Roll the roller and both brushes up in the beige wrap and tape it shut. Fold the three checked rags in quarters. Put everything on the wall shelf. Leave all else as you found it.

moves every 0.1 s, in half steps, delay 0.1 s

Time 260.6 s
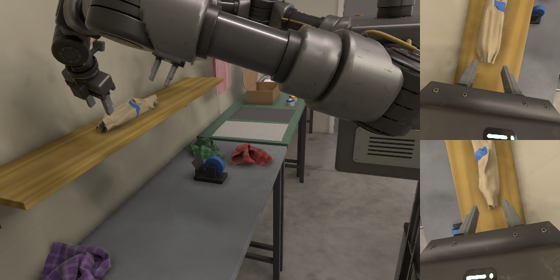C522 R452551518456583466412468536049e546500540 L424551450492583556588532465049e474493363

R514480496501500496500 L513480494
R507490498 L505490497
hold
hold
hold
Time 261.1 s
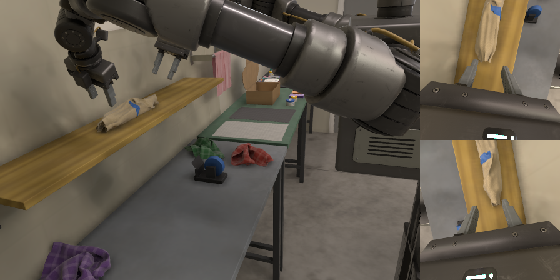C522 R454547518457584467412469536049e546497540 L426548448492584554588531465049e475490363

L502500501
hold
hold
R501498498
hold
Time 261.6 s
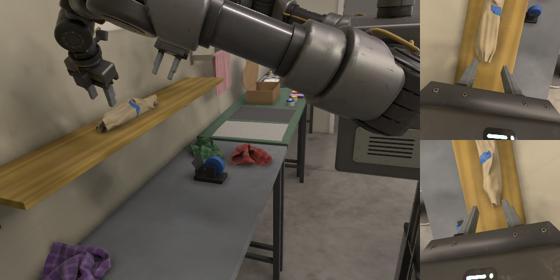C522 R454547518457584467412469536049e546497540 L426548448492584554588531464049e475490363

hold
R502500501
hold
R508500496 L506500494
R518502491 L518502485499496497500
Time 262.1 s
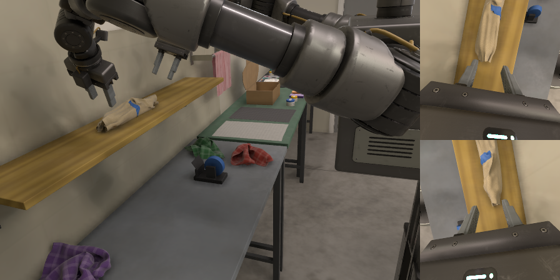C522 R455547518457584466412469536049e547497540 L426548448492584554588531464049e475490362

R537504483499500497500 L533504471499490496500
R561508474496500494500 L551504454501486492500
R573508469494500494500 L563506443499484489500
R576508466494498494500 L568508440499484491500
R573512465494498494500 L564514441499482491500
